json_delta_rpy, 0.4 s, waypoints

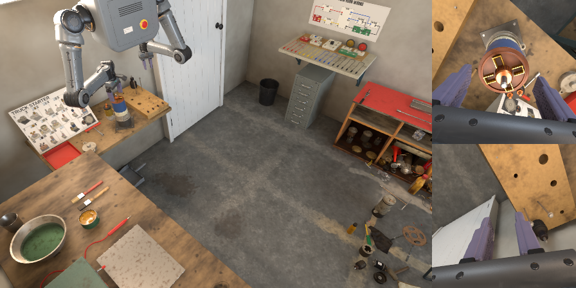R 250 -264 276, 0 0 -100, 34 94 0, 35. L 168 76 246, 0 0 -100, -44 90 0, 94. Base. Camera -1250 753 1266, 45 -54 -72, -76 -65 1

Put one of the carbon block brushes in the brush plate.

{"right": {"position": {"x": 0.2, "y": 0.8, "z": -0.1}, "rotation": {"roll": 0.2, "pitch": 0.2, "yaw": 0.5}}, "left": {"position": {"x": 0.2, "y": 0.1, "z": 14.1}, "grip": 0.42}, "base": {"forward": -0.1, "left": 0.1, "turn_left": 0.0}}
